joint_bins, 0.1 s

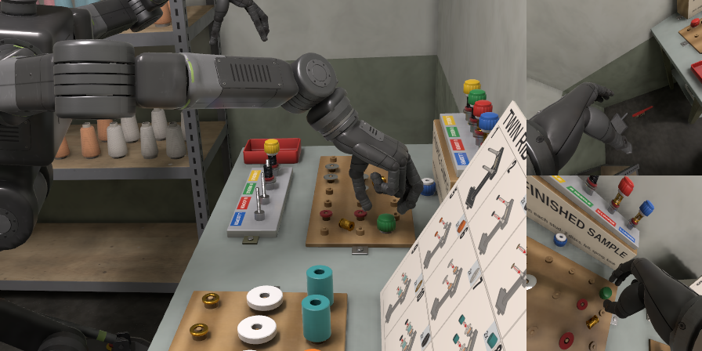R joints 122 57 -122 89 -112 54 -118, 624 -395 56, 3 -1 -100, 94 -33 3, 37, tips 15 21 124, 24 72 125, 6 73 125, -10 40 66, -22 39 59. L joints 96 61 -55 123 73 -98 55, 468 252 196, 0 0 -100, -100 0 0, 96, tips 15 12 123, 21 -106 124, 4 -106 125, -13 -107 122, -28 -104 102. Torso joints 178. Base. Camera 363 -1309 508, 8 92 -39, 99 -12 -7

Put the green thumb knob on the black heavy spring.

128 128 128 128 128 129 129 99 128 128 128 128 128 128 128 128 128 128 128 128 128 128 128 128 128 128 128 128 128 128 255 128 128 128 128 128 128 128 128 128 128 128 128 128 128 128 128 128 128 128
